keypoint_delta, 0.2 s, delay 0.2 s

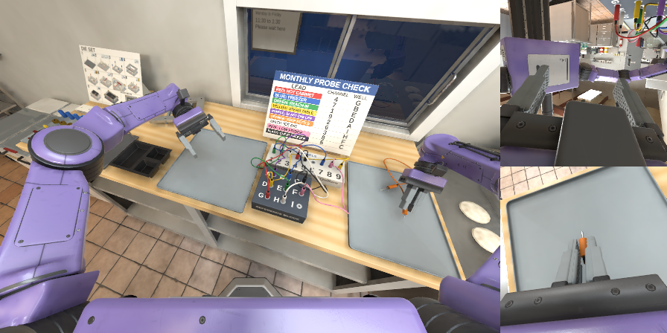R 528 533 249, -34 69 -64, -88 0 47, 12. L -131 374 385, 61 33 -72, 79 -14 60, 94. Base. Head 0 52. Camera 594, 0 78 62, 100 0 0

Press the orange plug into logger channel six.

R414379498528556580547555566 L499499499501501499501501500 B500500500 E500499
